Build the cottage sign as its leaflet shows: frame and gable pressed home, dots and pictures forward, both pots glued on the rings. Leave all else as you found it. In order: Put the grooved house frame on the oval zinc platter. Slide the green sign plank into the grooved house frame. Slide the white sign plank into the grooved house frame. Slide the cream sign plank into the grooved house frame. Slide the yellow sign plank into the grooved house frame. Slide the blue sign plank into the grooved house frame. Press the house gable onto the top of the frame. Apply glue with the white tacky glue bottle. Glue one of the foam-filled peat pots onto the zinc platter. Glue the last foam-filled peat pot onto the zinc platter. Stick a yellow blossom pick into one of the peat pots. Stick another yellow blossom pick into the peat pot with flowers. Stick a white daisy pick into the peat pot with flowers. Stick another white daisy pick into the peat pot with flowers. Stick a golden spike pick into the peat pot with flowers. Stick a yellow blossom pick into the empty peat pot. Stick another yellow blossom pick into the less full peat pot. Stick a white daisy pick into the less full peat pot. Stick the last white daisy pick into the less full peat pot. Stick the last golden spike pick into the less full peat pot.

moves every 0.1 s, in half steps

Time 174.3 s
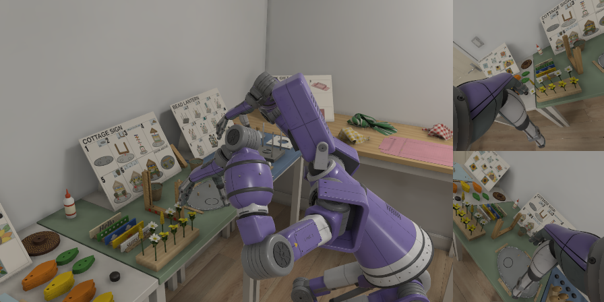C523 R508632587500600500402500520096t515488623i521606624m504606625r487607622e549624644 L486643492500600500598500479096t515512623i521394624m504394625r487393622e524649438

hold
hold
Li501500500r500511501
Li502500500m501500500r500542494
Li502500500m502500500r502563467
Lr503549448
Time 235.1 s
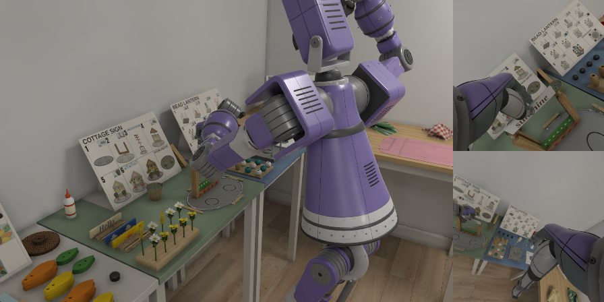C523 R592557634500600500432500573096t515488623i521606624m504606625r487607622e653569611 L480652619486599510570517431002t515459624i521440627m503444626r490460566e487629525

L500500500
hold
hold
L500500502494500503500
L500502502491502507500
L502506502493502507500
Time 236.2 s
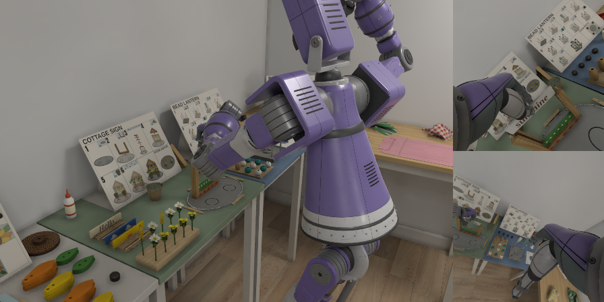C523 R592557634500600500432500573096t515488623i521606624m504606625r487607622e653569611 L481655619483598506569516429002t515459624i521440627m503444626r490460566e488629526

L500510502
L498512500502500498500
L498514496508500495500
L497514494511500493500
L498510496508500495500
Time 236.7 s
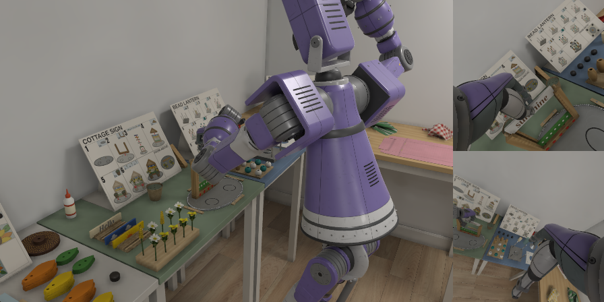C523 R592558634500600500432500573096t515488623i521606624m504606625r487607622e653569611 L480659619486598510569517430002t515459624i521440627m503444626r490460566e489631524

L500504498504500498500
L500500500
hold
L500504500
L500524500
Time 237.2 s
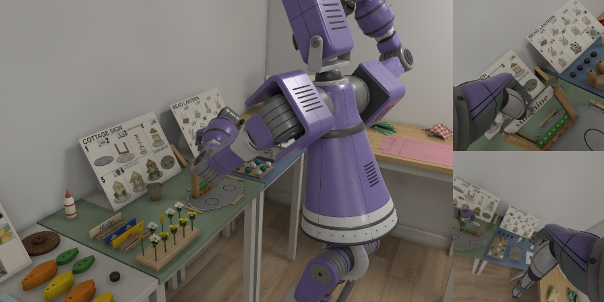C523 R593558634500600500432500573096t515488623i521606624m504606625r487607622e653569611 L480659618487598512570518430002t515459624i521440627m503444626r490460566e489632523

L500548500
L500562500
L500566500e511514493
L502570500t498503500e512512495
L500566500t498505500
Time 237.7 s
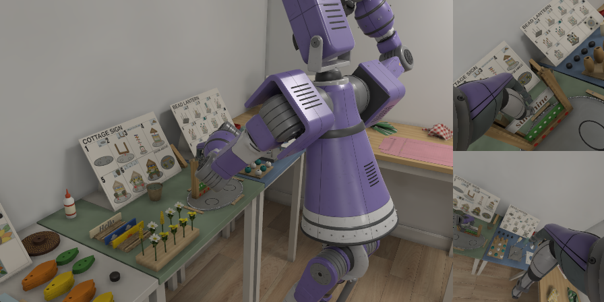C523 R593557634500600500432500573096t515488623i521606624m504606625r487607622e653569611 L480676619487598511570517430003t515460624i521440626m503445626r490460566e492636521

L500554500t497505500
L502538500i500501499
L504518500t500499500
Lt501497500
Lt501496500
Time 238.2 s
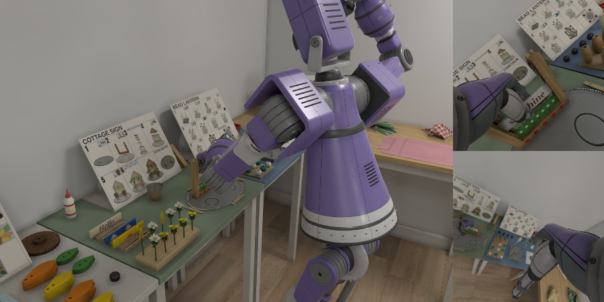C523 R592558634500600500432500573096t515488623i521606624m504606625r487607622e653569611 L480684619487598512570518430005t513463625i521441626m504446625r490460566e494638520

hold
Lt502495499i500500499
L500500500t502494498
L500504500t502493498
L498506500t502493497i500500499
L500508502t502493497
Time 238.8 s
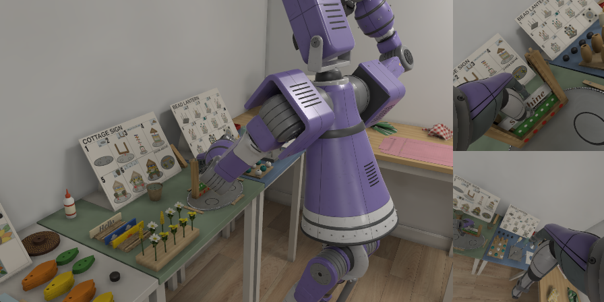C523 R593558634500600500432500573096t515488623i521606624m504606625r487607622e653569611 L480685619487598512570517430003t515460624i521440624m503445626r490460566e494638520

L500510500i500500499
L500512500
L498512500
L500510500
L500512500
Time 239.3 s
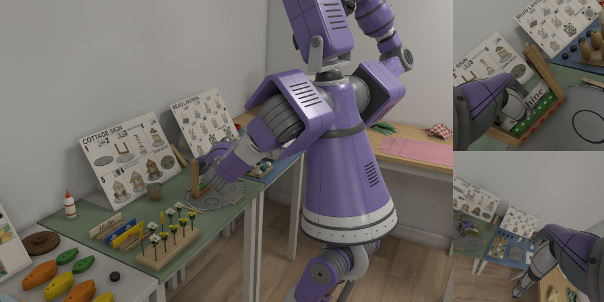C523 R593557634500600500432500573096t515488623i521606624m504606625r487607622e653569611 L480688619487598512570517430002t516459623i521439624m503445626r490460566e495639520

hold
Lt498504503
Lt497508504
Lt497510503
Lt499503501m500501499
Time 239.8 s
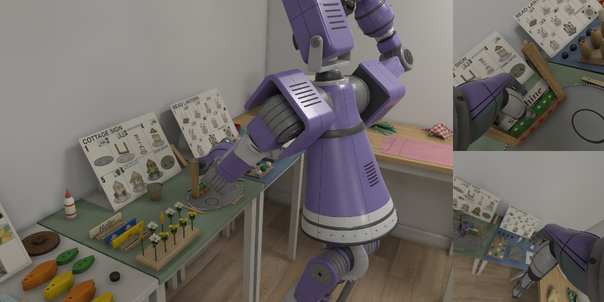C523 R592558634500600500432500573096t515488623i521606624m504606625r487607622e653569611 L480689619487598512570517430008t513466626i521440624m504447625r490460566e496639520

Lt501496499m500499500
Lt502494498i500499500
Lt502497498i500498500m500498500
Lt501500499i500497500m500498500
Lt500502499m499497500
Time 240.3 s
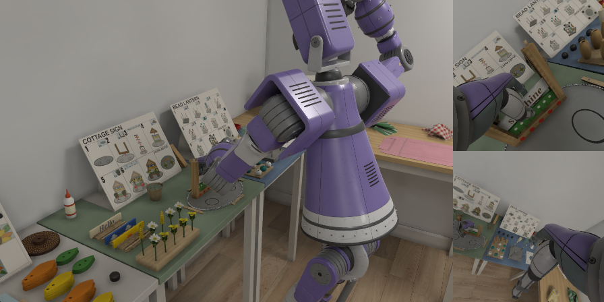C523 R592558634500600500432500573096t515488623i521606624m504606625r487607622e653569611 L480689619487598512570518430006t515462624i521437624m504445625r490460566e496639520

L500498500500498500500t500504500m500495501
L500496502500488498500t500505500i501499501m501496500
L500492504498480496500i502500501m502497500
L501490506497476494500i502501501m502498500
L501490506497476494500i501502501m502499500
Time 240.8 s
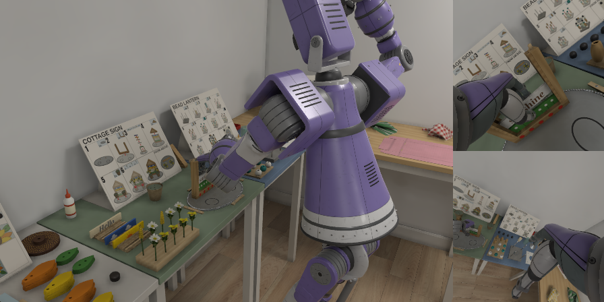C523 R593558634500600500432500573096t515488623i521606624m504606625r487607622e653569611 L480687619489599509580514441014t515467624i523437625m505439625r490460566e498638524

L505486510498480496500i500503500
L510484515498486498500i500502500
L512482521
L512482523500498500500e507482527
L514482523e499476526
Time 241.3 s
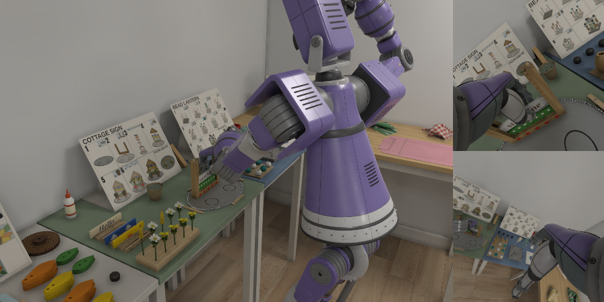C523 R593557634500600500432500573096t515488623i521606624m504606625r487607622e653569611 L483683624490599507585512449013t515467624i524439625m506439625r490460566e502635532

L512484521e497476524
L507490513
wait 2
Lt500498500i499502500m499501500
Lt500494500i497507499m498506500
hold
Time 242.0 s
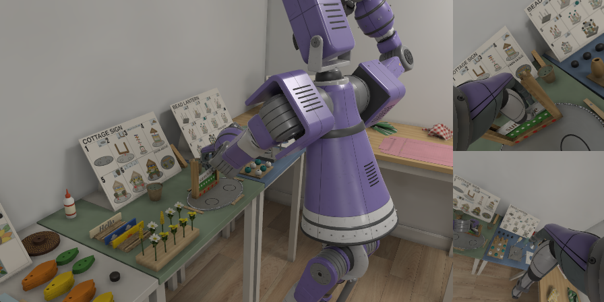C523 R592558634500600500432500573096t515488623i521606624m504606625r487607622e653569611 L484681627490599507585512448009t515465624i522441625m505441625r490460566e502632535

Li499505500
Lt500497500i500505500
Lt500494499i500507499m499503500
Lt500492499m499504500
Lt500490497i499507498m500505499
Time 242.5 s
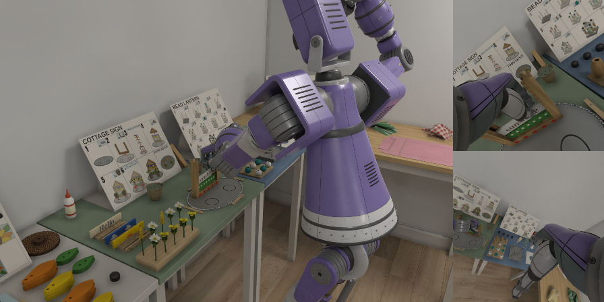C523 R592558634500600500432500573096t515488623i521606624m504606625r487607622e653569611 L484681627490599507585512448003t515463625i521446626m503445626r490460566e502632535

Lt500489496m501505498
Lt500487495i499507497m501505496
hold
hold
L500504500
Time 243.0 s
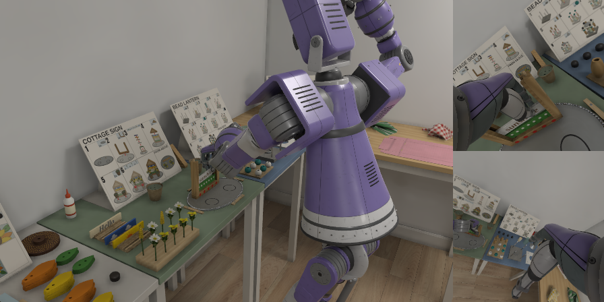C523 R592558634500600500432500573096t515488623i521606624m504606625r487607622e653569611 L484681627490599507585512448002t515462625i521446626m504445625r490460566e502632535

L500508500e494496503
L500510500e492492503
L500510500e494492503
L500508500e494494503
L500510498e494496503
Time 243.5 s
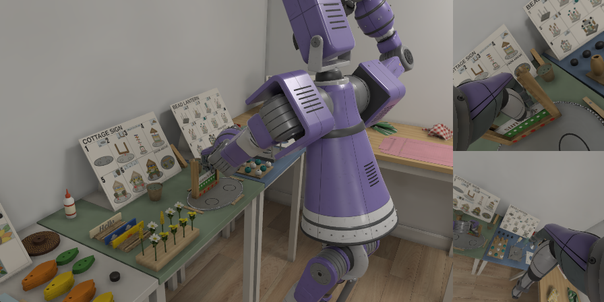C523 R592558634500600500432500573096t515488623i521606624m504606625r487607622e653569611 L484683627490599507585512448002t515462625i521446626m504445625r490460566e500630535

hold
hold
hold
Lt499499500i500500499m500500501
Li500501500m500501500
Lt500501500i499500500m500500499
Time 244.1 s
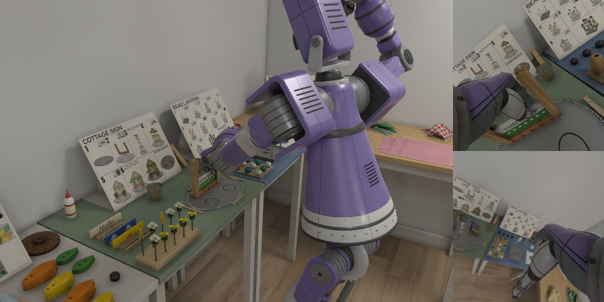C523 R592558634500600500432500573096t515488623i521606624m504606625r487607622e653569611 L484684626490599507585512448004t514463625i521444626m504444626r490460566e500630535

Li500499500m500499499
Lt501501500m500498500
L500496500t500502500i500498500m500498500
L495476492t500505500i500496500m500496500
L491452487t500504499i501496500m501497500
